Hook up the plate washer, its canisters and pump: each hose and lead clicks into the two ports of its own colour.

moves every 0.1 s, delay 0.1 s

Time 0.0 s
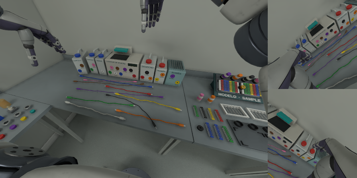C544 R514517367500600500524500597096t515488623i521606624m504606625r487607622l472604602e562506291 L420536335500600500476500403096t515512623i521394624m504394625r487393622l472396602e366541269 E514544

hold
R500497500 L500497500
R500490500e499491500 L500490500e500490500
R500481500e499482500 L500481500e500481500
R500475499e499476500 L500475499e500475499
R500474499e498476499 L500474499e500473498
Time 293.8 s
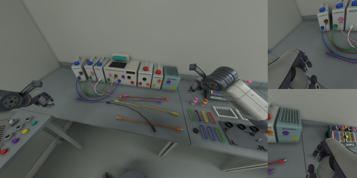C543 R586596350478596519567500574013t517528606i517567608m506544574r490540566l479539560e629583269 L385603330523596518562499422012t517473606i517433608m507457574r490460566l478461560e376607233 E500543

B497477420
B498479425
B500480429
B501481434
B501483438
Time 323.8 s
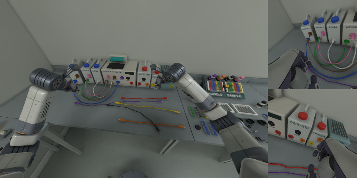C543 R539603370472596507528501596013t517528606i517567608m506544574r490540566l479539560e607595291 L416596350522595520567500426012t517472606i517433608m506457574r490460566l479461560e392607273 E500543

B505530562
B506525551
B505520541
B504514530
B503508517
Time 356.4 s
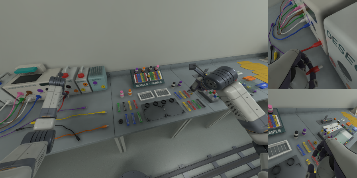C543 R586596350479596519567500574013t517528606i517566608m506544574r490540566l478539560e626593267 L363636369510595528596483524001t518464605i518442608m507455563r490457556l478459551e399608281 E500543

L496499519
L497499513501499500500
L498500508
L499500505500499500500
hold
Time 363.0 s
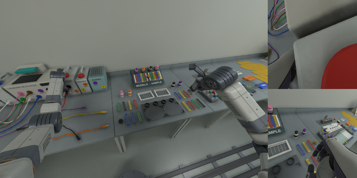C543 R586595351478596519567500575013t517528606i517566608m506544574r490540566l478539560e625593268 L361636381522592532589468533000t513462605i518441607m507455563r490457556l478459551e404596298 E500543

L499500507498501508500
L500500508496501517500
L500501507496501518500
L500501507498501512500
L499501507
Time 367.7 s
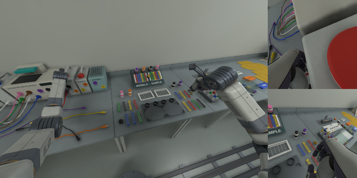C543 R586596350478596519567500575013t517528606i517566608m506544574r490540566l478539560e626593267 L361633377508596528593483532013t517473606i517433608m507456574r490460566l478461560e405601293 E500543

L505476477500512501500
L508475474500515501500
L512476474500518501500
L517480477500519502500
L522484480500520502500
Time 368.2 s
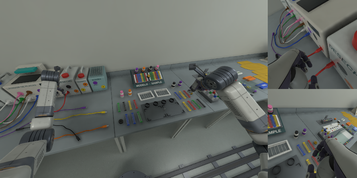C543 R586596350478596519567500575013t517528606i517566608m506544574r490540566l478539560e626593267 L366621365512596527598485509013t517473606i517433608m507456574r490460566l478461560e398607282 E500543

L527487483500520502500
L530489487500520501500
L533491489500520501500e495506484
L534492491501520501500
L534493491501520501500
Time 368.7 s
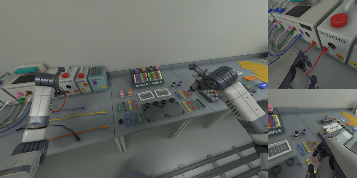C543 R586596350478596519567500575013t517528606i517566608m506544574r490540566l478539560e626593267 L380615357517596522596489475013t517473606i517433608m507456574r490460566l478461560e395612272 E500543

L535493492501520501500
L536493493501520501500
L535494493501520501500
L535494492502520501500
L535494492502520500500
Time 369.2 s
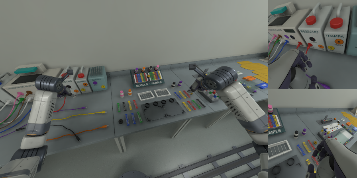C543 R586596350478596519567500575013t517528606i517566608m506544574r490540566l478539560e626593267 L398612353521596517582492443013t517473606i517433608m507456574r490460566l478461560e395615267 E500543

L536493492502520500500
L535493493501520500500
L535493493501520501500
L535494493502520500500
L536493492502520500500
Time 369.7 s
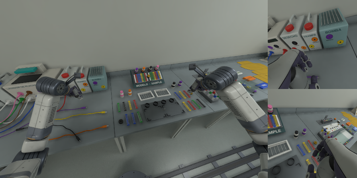C543 R586596350479596519567500575013t517528606i517566608m506544574r490540566l478539560e626593267 L416608349525596512558495418013t517473606i517433608m507456574r490460566l478461560e396617266 E500543

L536493492502520500500
L535493492502520500500
L535494492502520500500
L534493493502519499500
L532494493501518499500
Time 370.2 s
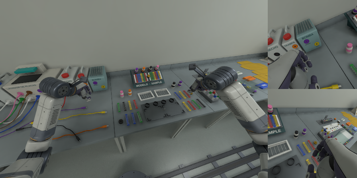C543 R586596350479596519567500575013t517528606i517566608m506544574r490540566l478539560e626593267 L434605345528596506526498404013t517473606i517433608m507456574r490460566l478461560e398617267 E500543

L527495494501515499500
L521497496501511500500
L514497497501507500500
hold
hold
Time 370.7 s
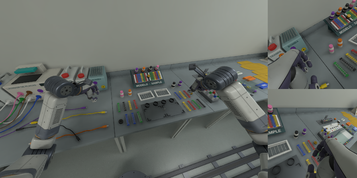C543 R586596350479596519567500575013t517528606i517566608m506544574r490540566l478539560e626593267 L445603343529596502506500400013t517473606i517433608m507456574r490460566l478461560e400617270 E500543

L500500500
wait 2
B499505500
B496515499
B494523498
B495522498
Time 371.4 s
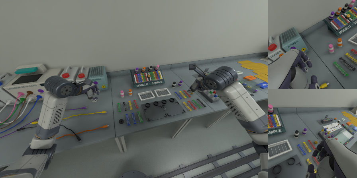C543 R586596350478596519567501575013t517528606i517566608m506544574r490540566l478539560e624593267 L445603342529596502506500400013t517473606i517433608m507456574r490460566l478461560e399617270 E500543

B497512499
hold
hold
hold
hold
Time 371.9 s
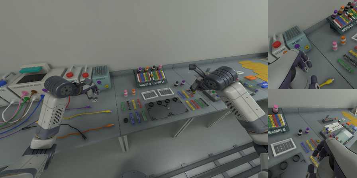C543 R586596350479596519567500574013t517528606i517566608m506544574r490540566l478539560e625593267 L445603342529596502506500400013t517473606i517433608m507456574r490460566l478461560e400617270 E500543

hold
hold
hold
L502501500
L500506500
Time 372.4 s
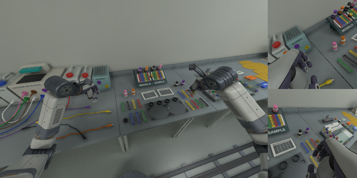C543 R586596350479596519567500575013t517528606i517566608m506544574r490540566l478539560e626593267 L445603343529596502506500400013t517473606i517433608m507456574r490460566l478461560e400617270 E500543

L499512500
L499522500
L500532500
L501542500
L501547500
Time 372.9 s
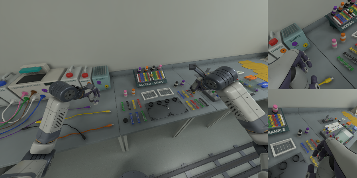C543 R586596350478596519567500575013t517528606i517566608m506544574r490540566l478539560e626593267 L445611342529596502506500400013t517473606i517433608m507456574r490460566l478461560e401620264 E500543

L500545499
L500538499
L500528500
L500519500
L500509500
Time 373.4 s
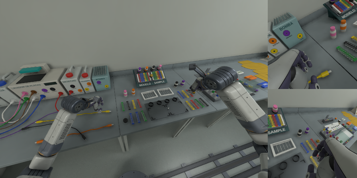C543 R586596350478596519567500575013t517528606i517566608m506544574r490540566l478539560e626593267 L445631342529596502506500400013t517473606i517433608m507456574r490460566l478461560e402626251 E500543

hold
hold
L503504500t500496500i500504500
L507509501t501493498i501507498m500500499r500500499l500500499
L511516501t500497500i500503500m499500500r500501500l501500500
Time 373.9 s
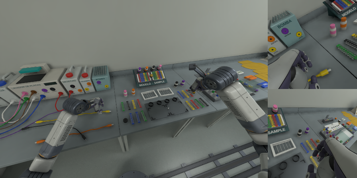C543 R586596350479596519567500575013t517528606i517566608m506544574r490540566l478539560e626593267 L446634342529596502506500400012t517472606i517434608m507456574r490460566l478461560e403626250 E500543

L512520502t501492497i502508497m500500499r500500499l501500499
L511521501500501500500t500501501i500499501m500500501r500500501l500500501
L507519501t500496498i501506498m500500499r500500499l500500499
L503513501t500504502i499496502m500500501r500500501l500500501
L501509500
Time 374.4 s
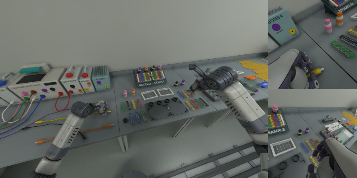C543 R586596350479596519567500575013t517528606i517566608m506544574r490540566l478539560e626593267 L451643343529596502505500400003t518466605i519440606m506456574r490460566l479461559e406629248 E500543

Li499496502
hold
hold
Lt500495500i501505500
hold
Li500505500
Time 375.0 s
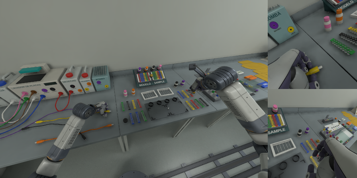C543 R586596350478596519567500575013t517528606i517566608m506544574r490540566l478539560e626593267 L451645343529596502505500400006t518468607i518438608m506456575r490460566l479461560e407629247 E500543

Lt500496497i500505497m500500499r500500499l500500499
Lt502484490i503516489m500500497r500500497l500500497
Lt503474480i506525479
Lt505472479i507526478m500500497r500500497
L500501500t504472479i506528478m500500497r500500497l501499498
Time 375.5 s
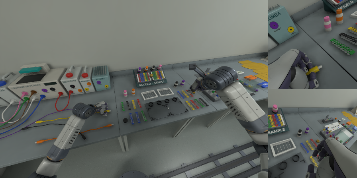C543 R586596350479596519567500575013t517528606i517566608m506544574r490540566l478539560e626593267 L451645343529596502505500400001t518464605i519441607m506456572r490460564l479461558e407629247 E500543

Li507528478m500500497r500500497l501499498
L500502500m500500497r500500497l501499498
Li507529477m500500497r500500497l500500498
hold
L500500500m500500497r500499497l500500498
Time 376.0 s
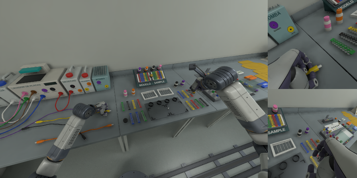C543 R586596350478596519567500575013t517528606i517566608m506544574r490540566l478539560e626593267 L451646343529596502505500400000t518463605i518440608m507456567r490460560l479460554e407629247 E500543

L500494501
L500485502i507529476m500500497l500499498
L500474505
L499467509499498500500m500499498r499499499
L498466514498496500500
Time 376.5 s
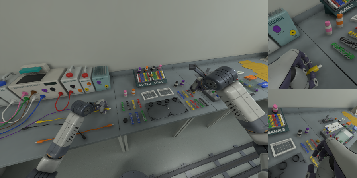C543 R586596350479596519567500575013t517528606i517566608m506544574r490540566l478539560e626593267 L451639344529596502506500400000t518462605i518440608m507456564r490459557l478459552e407629250 E500543

L498469518497493499500
L499478519495489499500r500499499l500499499
L499486518493485499500
L499494516492483499500
L498497515492482499500
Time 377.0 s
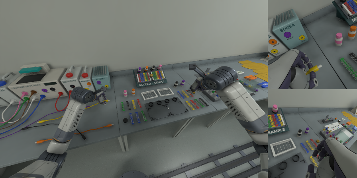C543 R586596350479596519567500574013t517528606i517566608m506544574r490540566l478539560e626593267 L450627353531595499524492403000t518462605i518440608m507455563r490458556l478458551e410626265 E500543

L498498514492481498500
L498498514492481498500
L498500513493481497500
L498500514493481496500
L497500514493482496500
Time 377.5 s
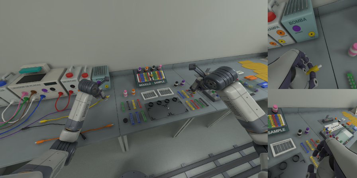C543 R586596350479596519567500575013t517528606i517566608m506544574r490540566l478539560e626593267 L449626360536593497553477418000t518462605i518440608m507455563r490458556l478458551e419624276 E500543

L498500514493482496500
L498501513493482495500
L498501513494481494500
L498501513495481494500e505491513
L498501513495482494500e499490513
